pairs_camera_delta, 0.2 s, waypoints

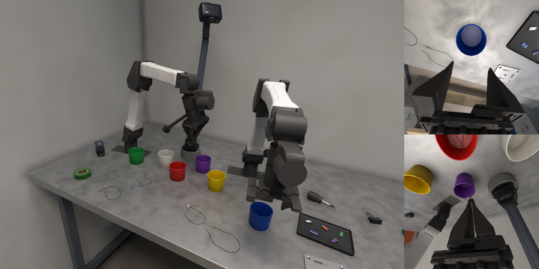R -41 32 900, 21 80 56, -70 -27 66, 3. L 187 194 603, -7 94 34, 96 16 -23, 75. Camera 507, 6 -93 -37

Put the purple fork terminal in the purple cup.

R: position x=-1 y=+30 z=+6 rotation rx=+1.0 ry=-15.1 rz=-5.5 grip=-3 | L: position x=+0 y=+0 z=+0
